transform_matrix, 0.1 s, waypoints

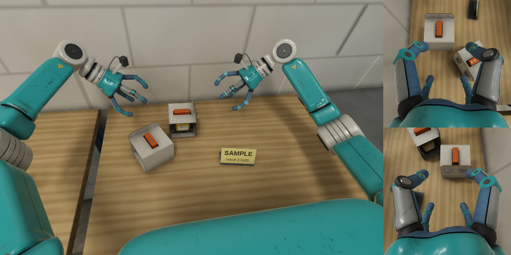R 564 -98 1038, 2 70 -71, 69 -53 -50, 89, tips 0 -52 123, 52 0 123, 0 51 123, -51 0 124. L 576 204 1039, -3 -71 -71, -73 -47 50, 90, tips 0 51 123, 51 0 123, 0 -52 123, -52 0 123. Camera 41 125 1461, 67 -14 -73, -16 -99 4
right matrix: 0.726 0.688 0.020 0.564 0.479 -0.526 0.703 -0.098 0.494 -0.500 -0.711 1.038; gripper: 0.089; thumb: 0.000 -0.052 0.123; index: 0.052 0.000 0.123; middle: 0.000 0.051 0.123; ring: -0.051 0.000 0.124
left matrix: 0.688 -0.725 -0.033 0.576 -0.530 -0.470 -0.706 0.204 0.497 0.503 -0.708 1.039; gripper: 0.090; thumb: 0.000 0.051 0.123; index: 0.051 0.000 0.123; middle: 0.000 -0.052 0.123; ring: -0.052 0.000 0.123

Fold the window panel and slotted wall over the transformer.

done
